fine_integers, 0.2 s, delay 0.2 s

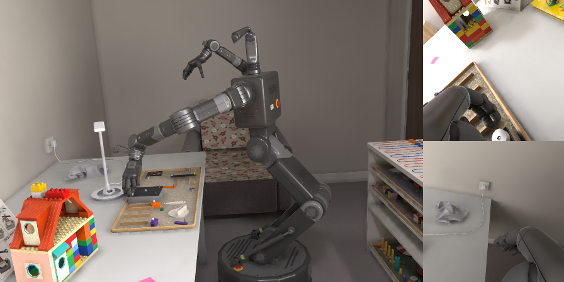R 461 -226 478, -5 41 -91, 99 12 0, 96, tips 15 -12 123, 21 106 124, 4 106 125, -13 107 122, -28 104 102. L 412 581 59, 2 0 -100, 25 -97 0, 34, tips 15 -22 125, 24 -72 125, 7 -71 125, -10 -40 66, -22 -40 58. Base. Camera -648 1992 696, 41 -88 -24, -91 -40 -7
46130,-22565,47802,-18531,-20903,-3982,9600,1495,-1203,12307,2109,10564,12424,396,10632,12533,-1253,10668,12163,-2814,10436,10223,41204,58143,5906,31163,3897,293,3401,1506,-2250,12472,2370,-7162,12524,659,-7139,12534,-977,-4006,6603,-2188,-3984,5817,0,0,0

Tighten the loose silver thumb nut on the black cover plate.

46226,-22579,47754,-18518,-20890,-3988,9600,1492,-1200,12307,2113,10562,12425,393,10631,12533,-1256,10666,12164,-2816,10434,10224,41246,58031,5855,29740,10044,177,3058,1506,-2546,12474,2369,-6959,12524,659,-6938,12534,-977,-4007,6616,-2121,-3878,5968,-1,-5,-1
